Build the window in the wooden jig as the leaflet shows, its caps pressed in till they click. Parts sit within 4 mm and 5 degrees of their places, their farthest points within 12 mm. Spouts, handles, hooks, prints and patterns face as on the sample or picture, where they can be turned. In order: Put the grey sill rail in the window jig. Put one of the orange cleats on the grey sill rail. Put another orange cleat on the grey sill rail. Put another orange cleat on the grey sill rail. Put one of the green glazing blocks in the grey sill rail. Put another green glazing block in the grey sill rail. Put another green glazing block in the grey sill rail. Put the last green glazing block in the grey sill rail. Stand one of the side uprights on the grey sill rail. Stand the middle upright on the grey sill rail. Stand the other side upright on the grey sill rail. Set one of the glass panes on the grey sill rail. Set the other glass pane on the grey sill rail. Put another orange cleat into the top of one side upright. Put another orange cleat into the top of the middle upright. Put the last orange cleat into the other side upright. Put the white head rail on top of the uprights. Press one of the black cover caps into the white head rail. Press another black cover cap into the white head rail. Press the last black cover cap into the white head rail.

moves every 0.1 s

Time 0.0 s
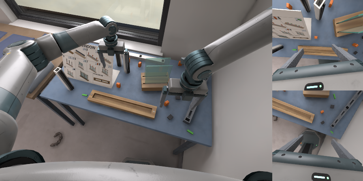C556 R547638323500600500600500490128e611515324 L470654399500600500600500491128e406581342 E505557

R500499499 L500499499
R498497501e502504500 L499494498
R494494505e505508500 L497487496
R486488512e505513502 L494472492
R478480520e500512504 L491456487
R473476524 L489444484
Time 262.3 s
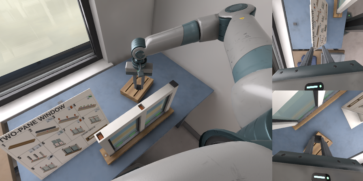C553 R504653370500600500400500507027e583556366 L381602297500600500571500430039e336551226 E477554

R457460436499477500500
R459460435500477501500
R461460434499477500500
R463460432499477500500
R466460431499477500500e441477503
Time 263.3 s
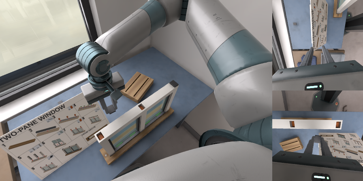C553 R474622318500600500415500448027e540538369 L381603297500600500571500430039e337551226 E477554

R480471431500489500500
R484481440
R489491453499496500500
R494502470499498500500
R498509484
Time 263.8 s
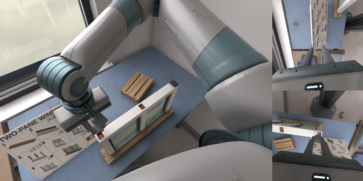C553 R467615296501600500421501439027e517533363 L381603297500600500571500430039e337551227 E477554

R500511493
R501510497
hold
R501503499
R501501499
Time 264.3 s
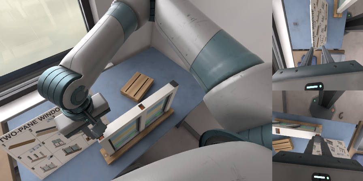C553 R467619294500600500421500439027e515536362 L381602297500600500571500430039e337550226 E477554

hold
hold
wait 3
R503500500
hold
hold
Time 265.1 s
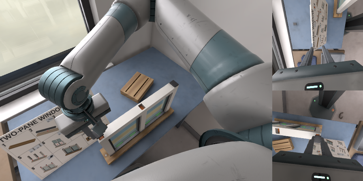C553 R467619295500600500421500439027e515536362 L381603297500600500571500430039e337551226 E477554

hold
hold
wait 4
R502501499
R502503498
R502507498
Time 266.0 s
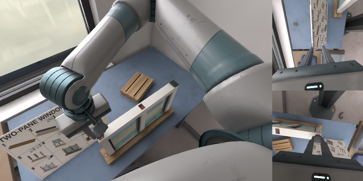C553 R467619295500600500421500439027e515536362 L381603297500600500571500430039e337551226 E477554

R501512498
R501515499
R501516499
R502517500
R502516499
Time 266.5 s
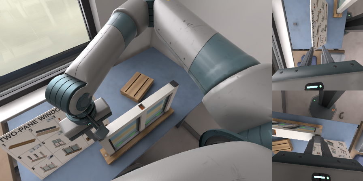C553 R467625294501600500421500439027e514541362 L381603297500600500571500430039e337551226 E477554

R502512499
hold
hold
hold
R501502500
R501499500
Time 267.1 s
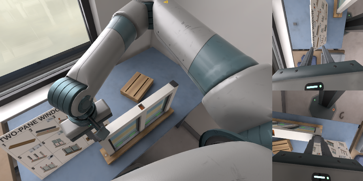C553 R467626295500600500421500439027e514542362 L381603297500600500571500430039e337551227 E477554

R501498499
R501498499500500500513
hold
R502498499
hold
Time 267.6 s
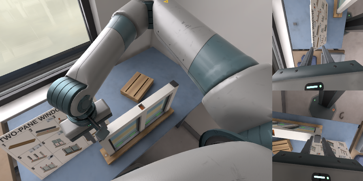C553 R467626294501600500421500439040e514541362 L381602297500600500571500430039e337551226 E477554

hold
hold
R502493500 L501504505500500500523
R503486503500500501500 L500510512
R508479514 L498522526
R514477528 L497533538500501500500e504514530
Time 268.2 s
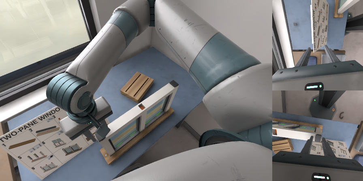C553 R468623296500600500421500439040e516539363 L381605301501600500571500430062e337552229 E477554

R525478546 L496543550e507518540
R535480560 L495550558500502501500
R544484567 L494553562501503501500
R551487568 L494555562501503501500
R556489565e599494503 L493554562501503501500
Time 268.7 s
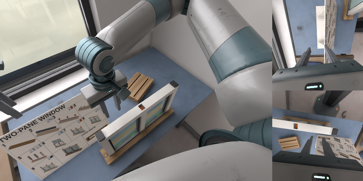C553 R480616317499600499421499439040e546534368 L378625322501600499569499428062e341560246 E477554

R561491561 L493555562501503501500
R566492556 L492555562501503501500
R571492551 L492556562502503501500
R576492545 L493557561502503501500e531526552
R579493539 L494559559502504501500
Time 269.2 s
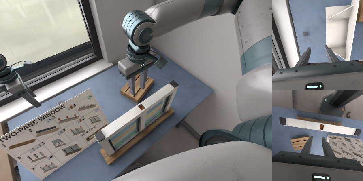C553 R506613339499600499421499439040e587534364 L375647346501600499567498425062e350571265 E477554

R581493533e593506459 L494561556
R581493527 L493563552502503501500
R576493520 L494566546501503501500
R568494513 L494566539
R553495508 L496563528
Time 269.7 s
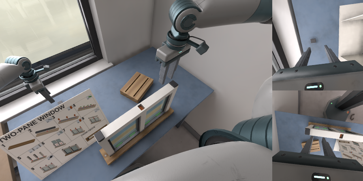C553 R536610350499600500421499439040e621538345 L373672366501600499563498423062e367583284 E477554

R539496504 L497556519502501501500
R524497501 L498545510
R514498500 L498533504
L498520501
R503499499 L499512499
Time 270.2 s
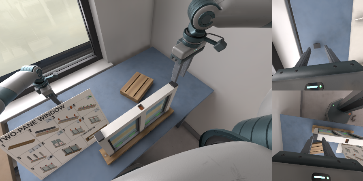C553 R547609351499600500421499439040e631540336 L372689372501600500563499422062e379592292 E477554

L499506499
hold
hold
hold
L500499498
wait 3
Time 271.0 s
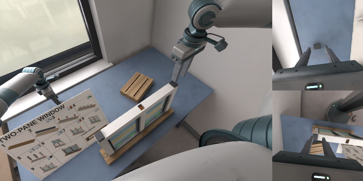C553 R547609351500600500421500439040e631540336 L372691372500600500563500422062e380593292 E477554

hold
R499499498
R497498497 L501499498
hold
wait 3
L500502499
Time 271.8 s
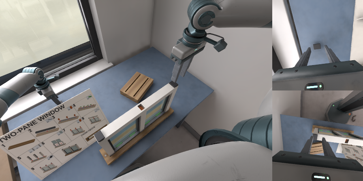C553 R547609351500600500421500439040e631540337 L372691372500600500563500422062e380593292 E477554

L500506499
L501512500
L501516500
L501516500
L500513499
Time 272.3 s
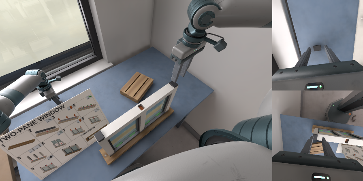C553 R547609351500600500421500439040e631540337 L372697372500600500563500422062e385595294 E477554

L500508499500500501500
hold
hold
L500499497500500500460
L500498497500500500460
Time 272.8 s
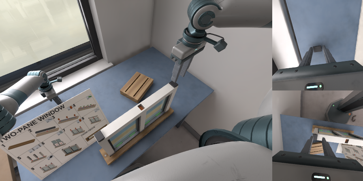C553 R547609351500600500421500439040e631540337 L372698372500600500563500422035e387596295 E477554

L500498497500500500460
L500498498500500500490
L500498498500500500490
L500498498500500500490
hold
L500499498
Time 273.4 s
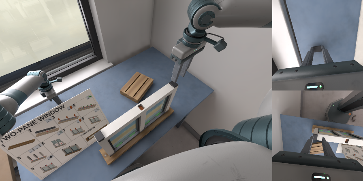C553 R547609351500600500421500439040e631540337 L372698372500600500563500422035e387596295 E477554

hold
hold
hold
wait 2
L501491498
L503483499
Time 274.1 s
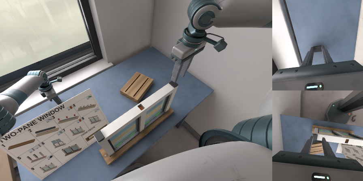C553 R547609351500600500421500439040e631540337 L372698372499600499563500422035e387596295 E477554

L514471503e486485499
L528464508500500500500
L545458513
L558455516
L567455516
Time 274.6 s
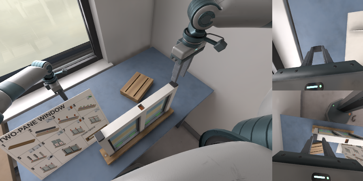C553 R547609351500600500421500439040e631540337 L386683377499600500563501422035e382590295 E477554

L571455516
L575457513e518483521
L575458510e520482522
L576459506
L577460502
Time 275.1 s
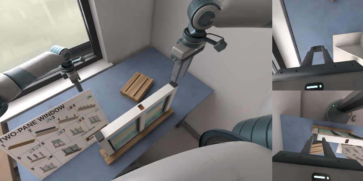C553 R547609351500600500421500439040e630540337 L415667382499600500563501422035e387583302 E477554

L577460497
L577460492
L576460487e523486518
L574460482e523485517
L573460477500501500500
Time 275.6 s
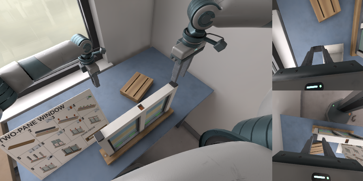C553 R546609351500600500421500439040e630540337 L445651378499600500563501422035e395578308 E477554

L571460472
L570460466
L568460462499501499500
L565460457
L562461454e524486513
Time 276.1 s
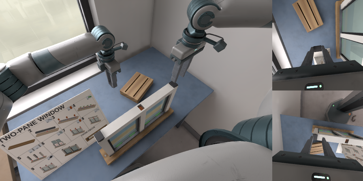C553 R546609351500600500421499439040e630540337 L473636365499600500562501421035e403573314 E477554

L559460450
L556460447
L554461443e527474514
L551463440e528469514
L547466439e529468513
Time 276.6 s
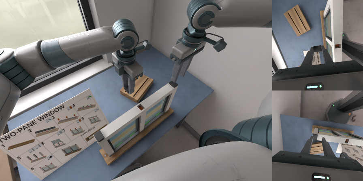C553 R546609351500600500421500439040e630540337 L494621344499600500562501421035e413565319 E477554

L543470440e527465511
R499499499 L534480447e526470509
Re498498501 L526490457
L516502471
L508509484
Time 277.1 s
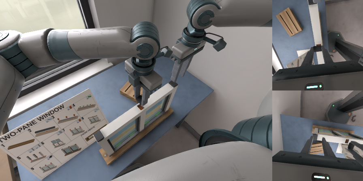C553 R546609351500600500421500439040e629539337 L506615326499600500562500421035e422554322 E477554

L503512492
L501510497
L500506499
R500499498
hold
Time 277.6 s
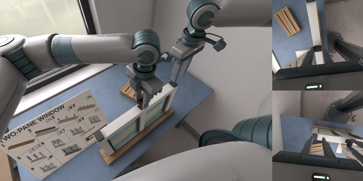C553 R546609351500600500421500439040e630539337 L507619325499600499562500421035e423557322 E477554

hold
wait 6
L499501497500501500500
L498503497
L498507497
L498511498
